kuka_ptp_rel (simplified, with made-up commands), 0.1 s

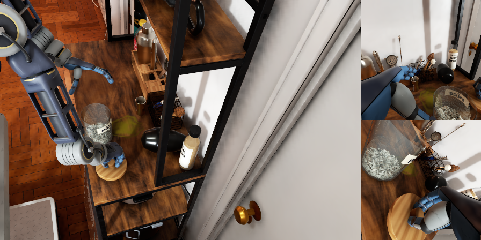R joints -49 48 -42 138 -40 -48 42, 593 -9 59, 0 -1 -100, 89 46 0, 16, tips 12 23 104, 18 51 105, 3 52 106, -10 45 102. L joints 46 28 10 139 101 48 -110, 582 204 179, 14 -68 -72, -99 -16 -4, 81, tips 12 27 93, 18 -106 94, 4 -106 95, -11 -106 92. Torso joints 615. Camera 538 -520 916, 30 56 -77, 94 -33 12

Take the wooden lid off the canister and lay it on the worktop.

R: PTP_REL {A1 0.40, A2 1.16, A3 0.61, A4 -0.26, A5 0.95, A6 -0.73, A7 -0.51}
R: GRIP(1.3)
L: PTP_REL {A1 -0.88, A2 -2.46, A3 0.13, A4 -0.18, A5 -0.95, A6 -2.44, A7 1.57}
L: GRIP(80.4)
SET_torso({t1 -0.9})
